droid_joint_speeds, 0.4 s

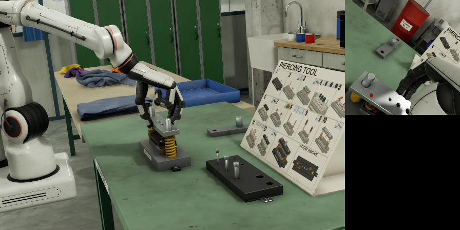R joints 40 -15 126 21 51 -74, 461 -203 121, 1 -1 -100, 100 0 1, 44, tips 21 35 177, 33 100 178, 9 100 178, -14 61 79, -31 60 72. Torso joints 397. Base. Camera 129 -1501 469, 27 93 -24, 95 -30 -9

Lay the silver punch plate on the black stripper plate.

[0.00, 0.00, 0.00, 0.00, 0.00, 0.00, 0.65, -0.008, -0.094, 0.027, 0.004, 0.046, 0.010, 0.002, 0.041, 0.013, 0.000, 0.000, 0.000, 0.000, 0.000, 0.000, -0.001, 0.000, 0.000, 0.000]
